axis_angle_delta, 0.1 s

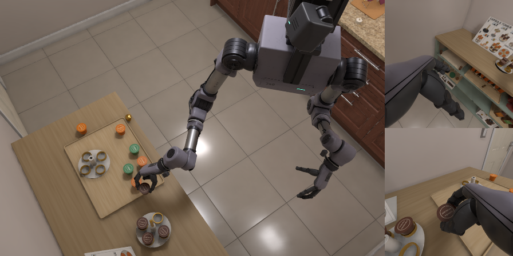R 491 -510 121, 59 -8 -80, -13 -99 0, 36, tips 15 21 124, 23 72 125, 5 72 125, -12 43 55, -28 41 50. L 358 144 209, -2 -72 -69, -95 -20 23, 96, tips 15 12 123, 26 -105 124, 5 -106 125, -16 -106 122, -40 -102 103. Base. Camera 988 -224 1614, -49 -8 -87, -20 98 2

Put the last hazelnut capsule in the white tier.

right position: -0.2 -0.2 0.0; rotation: -0.07 -0.06 1.00 0.1; gripper: 2.1; thumb: 0.1 1.4 -0.3; index: -0.1 -0.8 -0.1; middle: 0.0 -0.6 -0.2; ring: 0.0 0.0 0.0; little: 0.0 0.0 0.0
left position: -0.2 -0.2 -0.1; rotation: -0.61 0.77 0.18 0.1
base: 0.8 0.7 0.7
